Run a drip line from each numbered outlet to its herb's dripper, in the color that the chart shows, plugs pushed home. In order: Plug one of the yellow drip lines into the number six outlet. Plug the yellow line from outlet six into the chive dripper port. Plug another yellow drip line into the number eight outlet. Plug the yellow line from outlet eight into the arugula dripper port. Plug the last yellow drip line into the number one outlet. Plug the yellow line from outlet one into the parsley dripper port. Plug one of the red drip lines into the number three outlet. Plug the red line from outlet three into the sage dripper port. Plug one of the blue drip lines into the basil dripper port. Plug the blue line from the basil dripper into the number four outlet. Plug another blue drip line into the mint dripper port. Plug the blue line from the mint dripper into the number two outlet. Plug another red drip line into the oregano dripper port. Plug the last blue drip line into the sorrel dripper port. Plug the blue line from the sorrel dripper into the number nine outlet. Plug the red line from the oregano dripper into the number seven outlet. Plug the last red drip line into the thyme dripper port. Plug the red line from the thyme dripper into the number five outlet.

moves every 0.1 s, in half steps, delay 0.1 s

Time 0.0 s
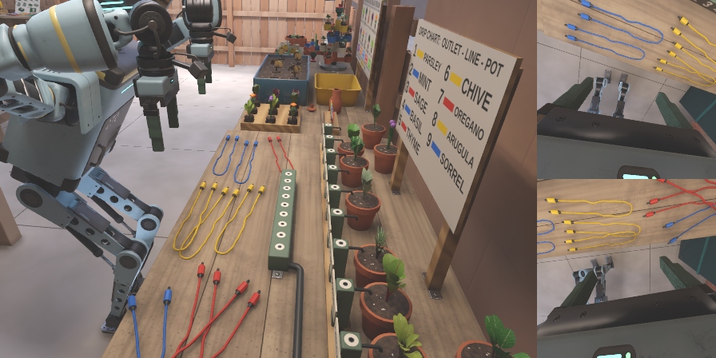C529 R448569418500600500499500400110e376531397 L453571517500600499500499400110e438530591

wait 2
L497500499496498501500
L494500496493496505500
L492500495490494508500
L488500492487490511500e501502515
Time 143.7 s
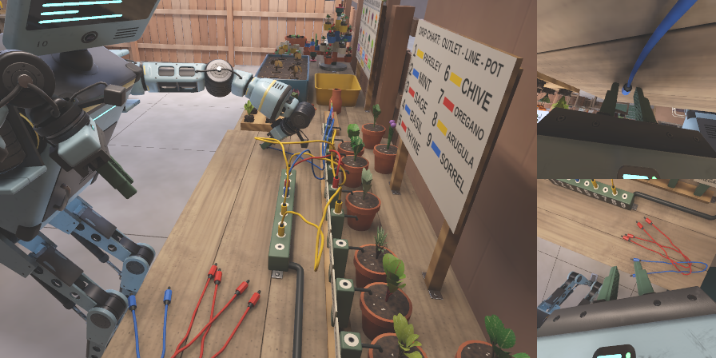C529 R442575376541589521545500411027e367565324 L498637556442571540443500418027e459572547

L500508500
L500508500500500500473
hold
hold
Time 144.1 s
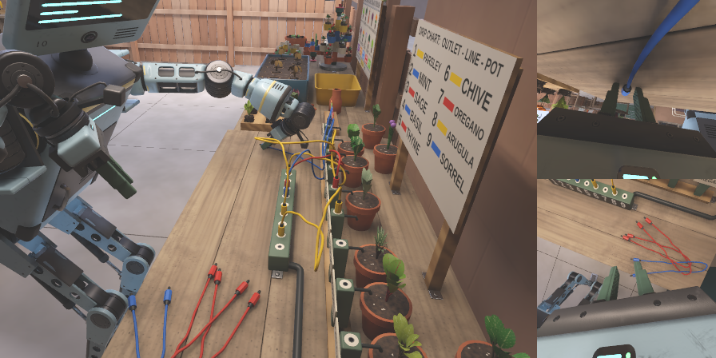C529 R442575375541589521545500411027e367565324 L498637555441570540443500418020e459572547

hold
hold
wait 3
L501500504
L501488502500500496500
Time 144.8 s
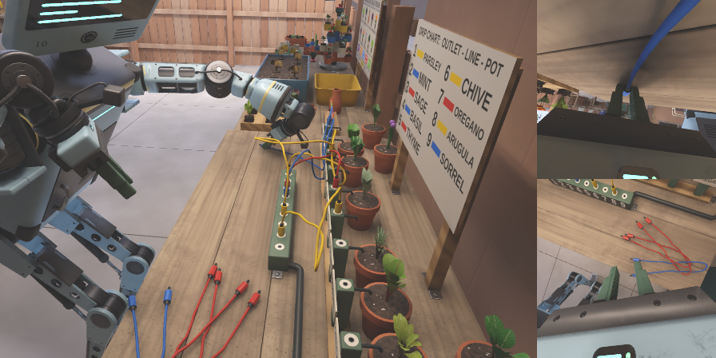C529 R442575375541589521545500411027e367565324 L498637555441570540444500417013e459572547

L501464491498500490500
L501444476497498482500
Re498500501 L503438456496494467500e481414539
L502442439492492456500
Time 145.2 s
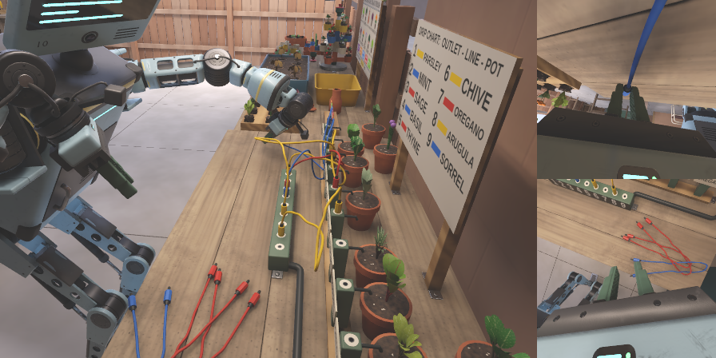C529 R442575376541589521545500411027e368565324 L498628552450577539444505417013e458564552

L502450422490492450500
L502462409488490447500e473452540
L503472402486490446500
L504478398484490446500
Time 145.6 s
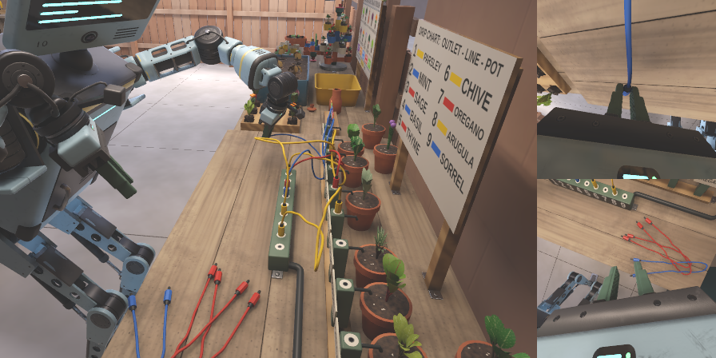C529 R442575376541589521545500411027e367565324 L499618534481593530455519413013e452547561

L503480396483490449500
L503480396478490448500e493488505
L504480398476488449500e498496501
L504480398474488450500e501486485
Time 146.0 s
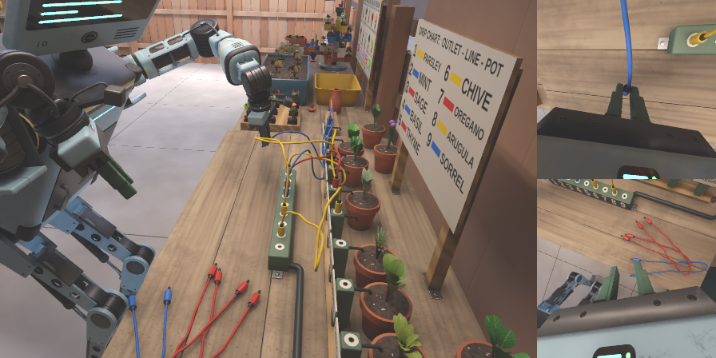C529 R442575375541589521545500411027e367565324 L500614513514597519469523408013e449542563

L503478396473490451500
L504478398471492451500
L510484404472492455500
L521494415475494462500
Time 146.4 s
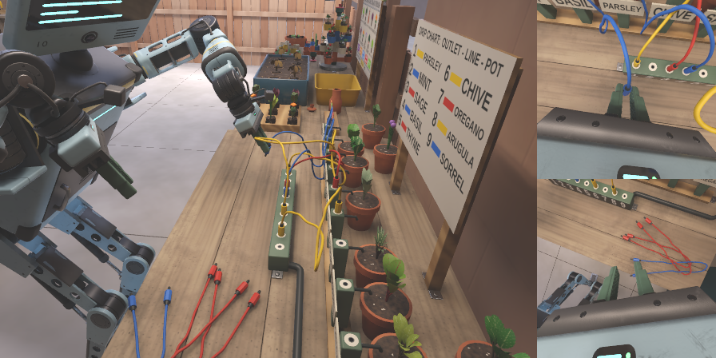C529 R442575376541589521545500411027e367565324 L501609488553585501485511402013e450540558

L537510434479496472500e518518459
L552522457487496482500
L553534477495498491500
L548538492
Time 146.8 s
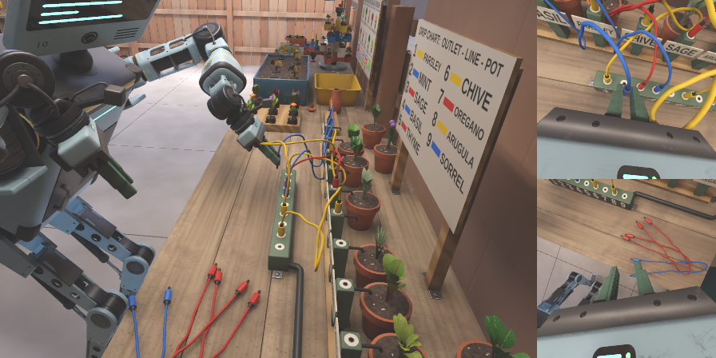C529 R442575376541589521545500411027e368565324 L510612475568573493489500401013e454543549

L534528500
L518516502
L506508500
L502504499
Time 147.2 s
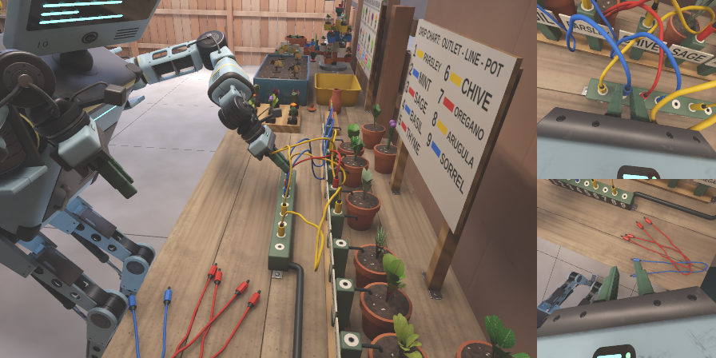C529 R442575376541589521545500411027e368565324 L516617475568573493489500401013e456549546

hold
hold
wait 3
L501506502499500496500
L501512504497500493500
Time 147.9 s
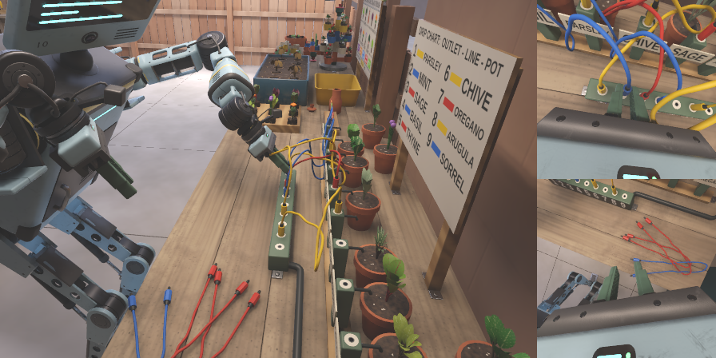C529 R442575376541589521545500411027e368565324 L516617474568573493489500401013e456549546

L500518504499500492500e502506499
L501520502
L502522499501500497500
L502524499
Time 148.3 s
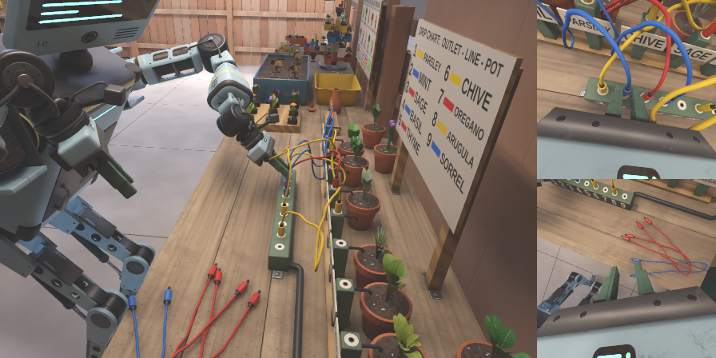C529 R442575376541589521545500411027e367565324 L516621475572569492489500401013e457551546

L503528501
L504532500
L504534500
L504530500
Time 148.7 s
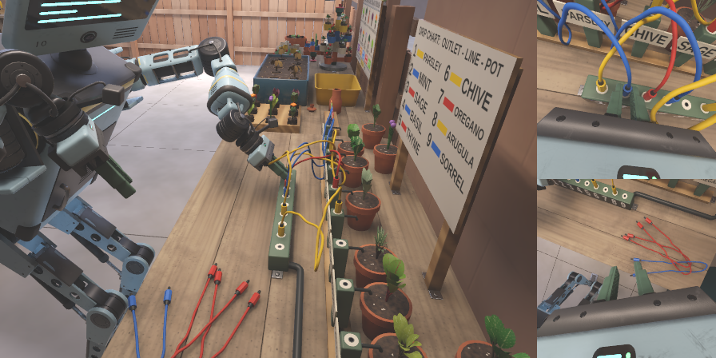C529 R441575376541589521545500411027e367565324 L516624475573568492490500401014e458554546

hold
hold
L503522501
L501514502
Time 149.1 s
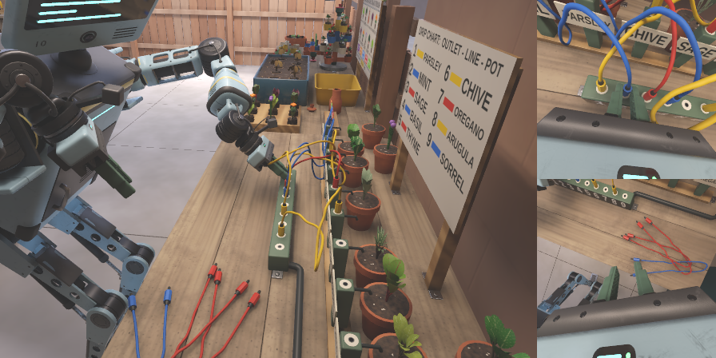C529 R441575376541589521545500411027e367565324 L516624475574567492490500401014e458554546

L500504500
L498498501e499490496
L498496501
hold
